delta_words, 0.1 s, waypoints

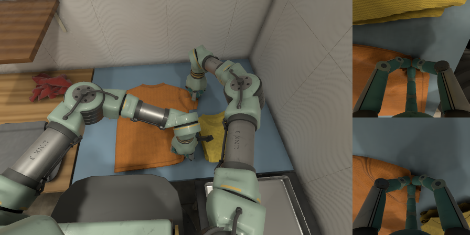R 86 715 553, 0 100 0, 74 0 -67, 2, tips 0 -9 144, 7 5 143, -7 5 143. L 28 717 268, 0 100 0, 58 0 -82, 2, tips 0 10 143, 8 -4 142, -8 -4 142. Base. Camera 729, 0 86 52, 100 0 0

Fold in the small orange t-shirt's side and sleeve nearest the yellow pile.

R left 6 up 19 near 1 tipaway 0 open 22t500523485i473483476m527484476 L left 2 up 4 near 1 ccw 1 open 17t500479487i473515478m526514478 B500500500
